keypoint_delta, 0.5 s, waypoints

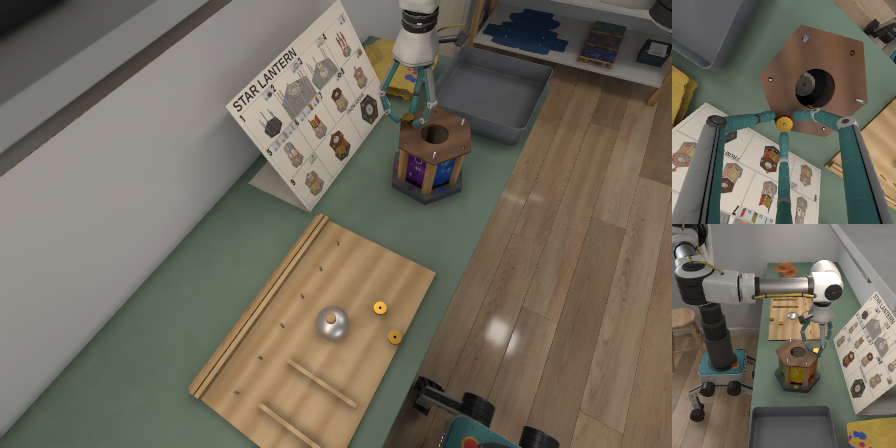R 114 554 611, 0 100 0, -44 0 -90, 32, tips 0 -22 200, 19 11 200, -20 11 199. Base. Camera 706, -7 85 52, 100 8 0

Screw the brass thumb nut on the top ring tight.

R499500500433501487568500509t500500500i499500500m500500500 B500500500
